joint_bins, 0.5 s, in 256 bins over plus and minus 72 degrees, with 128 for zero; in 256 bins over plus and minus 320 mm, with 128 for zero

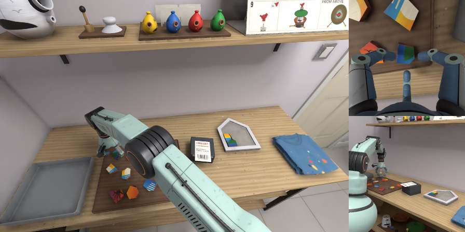R joints -40 65 42 -5 67 -6, 506 450 39, -1 1 -100, 67 74 0, 51, tips 0 -33 134, 29 17 134, -29 17 134. Torso joints 266. Base. Head -8 45. Camera 54 199 717, 70 -10 -71, -14 -99 0

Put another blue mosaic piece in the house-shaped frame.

128 133 126 127 126 129 91 128 128 128 128 128 128 128 128 128 128 128 128 128 128 128
